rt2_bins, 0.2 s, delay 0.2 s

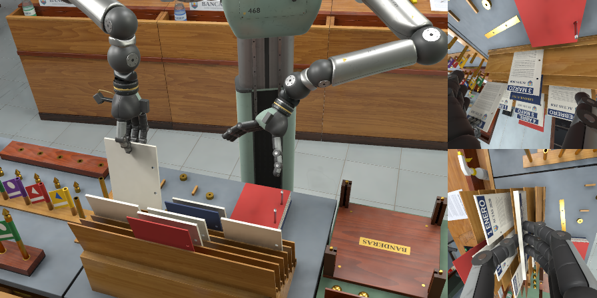R 523 -414 375, 21 -9 -97, -91 35 -22, 1, tips 0 -10 144, 23 9 146, 0 9 147, -23 9 147. L 454 -101 255, 38 -60 -70, 73 67 -18, 126, tips 0 92 134, 23 -91 136, 0 -91 136, -23 -91 135. Base. Camera 1560 -166 1165, -78 -1 -62, 4 100 -6

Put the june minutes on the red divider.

0 119 165 138 138 140 99 255 128 128 128 128 128 128 128 128 128 128 128 128 126 125 151 99 97 114 0 128 128 128 128 128 128 128 128 128 128 128 128 128 128 128
